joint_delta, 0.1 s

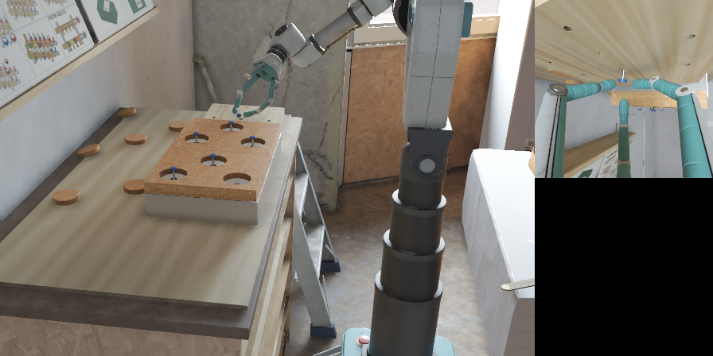R joints 76 90 -113 92 -14 48 1, 482 -371 70, 37 76 -53, -69 61 38, 29, tips 0 -20 199, 18 11 200, -18 10 200. Torso joints 384. Base. Camera 170 1370 690, 12 -90 -43, -99 -14 1

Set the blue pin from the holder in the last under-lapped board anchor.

R552501561523217503680499t500500500i500500500m500500500 B500500500
